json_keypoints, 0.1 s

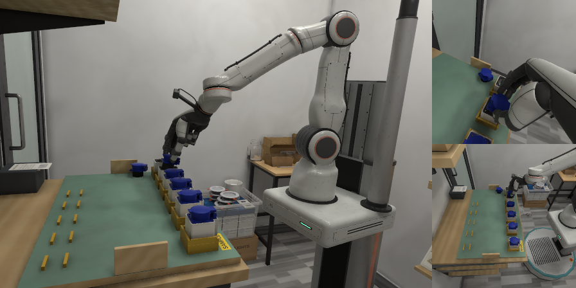R 460 -280 132, 31 -8 -95, -13 -99 4, 37, tips 21 36 176, 34 95 178, 9 94 178, -14 61 79, -31 59 72. Base. Camera 829 684 380, -48 -85 -19, -87 48 5
{"arm": {"points": [422.6, -270.4, 245.4, 463.6, -252.3, 130.5, 456.0, -308.5, 133.0], "thumb": [21.3, 36.1, 176.3], "index": [34.2, 94.6, 178.2], "middle": [9.0, 93.8, 177.5], "ring": [-14.4, 60.6, 79.4], "little": [-31.1, 59.5, 71.9]}, "base": [0.0, 0.0, 0.000]}

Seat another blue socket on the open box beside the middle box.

{"arm": {"points": [433.1, -272.3, 246.2, 463.9, -259.8, 129.0, 458.5, -301.3, 130.6], "thumb": [22.2, 58.1, 170.4], "index": [32.1, 80.9, 174.3], "middle": [8.5, 84.0, 174.0], "ring": [-14.2, 60.4, 79.6], "little": [-30.5, 59.4, 71.9]}, "base": [0.0, -0.1, 0.000]}
